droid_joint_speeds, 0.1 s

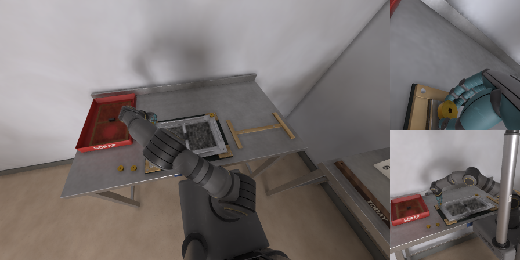R joints -62 51 -32 72 -14 53 84, 521 297 35, -1 1 -100, 83 -55 -1, 21, tips 11 22 104, 21 54 106, 5 57 103. Torso joints 523. Base. Head -12 54. Camera 9 146 630, 57 -12 -81, -20 -98 0

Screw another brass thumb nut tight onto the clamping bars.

[0.00, 0.00, 0.00, 0.00, 0.00, 0.00, 0.00, 0.93, 0.000, 0.000, 0.000, 0.000, 0.000, 0.000, 0.000, 0.000, 0.000, 0.000, 0.000, 0.000, 0.00, 0.00, 0.00]
